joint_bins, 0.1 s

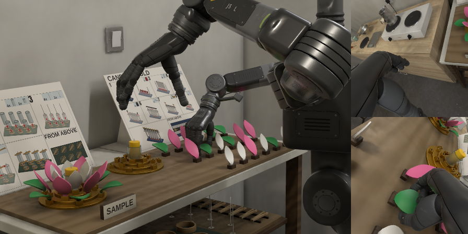R joints 76 61 -88 88 116 -59 -63, 461 -273 32, -2 0 -100, 20 98 -1, 19, tips 15 23 124, 15 70 126, 6 44 75, -9 40 66, -21 39 60. L joints 66 119 -28 137 97 -86 56, 243 424 317, 0 0 -100, -87 -50 0, 96, tips 15 12 123, 21 -106 124, 4 -106 125, -13 -107 122, -28 -104 102. Torso joints 317. Base. Camera -321 1409 504, 46 -87 -19, -89 -46 -3

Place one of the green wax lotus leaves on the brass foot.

128 128 128 128 128 128 128 0 128 129 128 128 127 128 128 128 127 128 128 127 128 128 127 128 128 128 128 128 128 128 255 128 128 128 128 128 128 128 128 128 128 128 128 128 128 128 128 128 128 128
